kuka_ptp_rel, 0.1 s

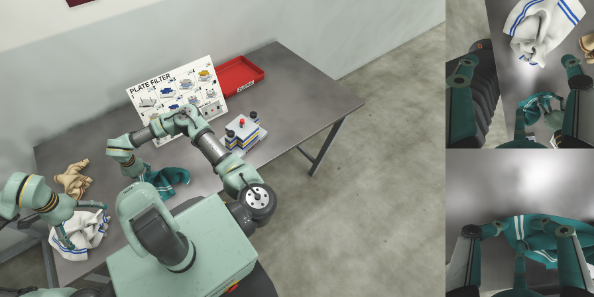R joints 91 4 -106 81 -113 89 5, 504 44 15, 0 0 -100, -71 -71 0, 43, tips 0 -30 146, 25 15 146, -26 15 146. L joints 98 58 -79 131 -119 125 61, 361 257 180, 0 0 -100, 86 50 0, 142, tips 0 82 147, 71 -41 147, -71 -41 147. Torso joints 350. Base. Camera -112 -46 913, 50 -27 -82, -54 -84 -5

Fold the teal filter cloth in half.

R: PTP_REL {A1 0.58, A2 0.14, A3 0.20, A4 0.37, A5 0.30, A6 0.42, A7 -0.07}
R: GRIP(43.5)
L: PTP_REL {A1 -0.01, A2 -0.01, A3 -0.03, A4 -0.07, A5 -0.02, A6 -0.01, A7 -0.06}
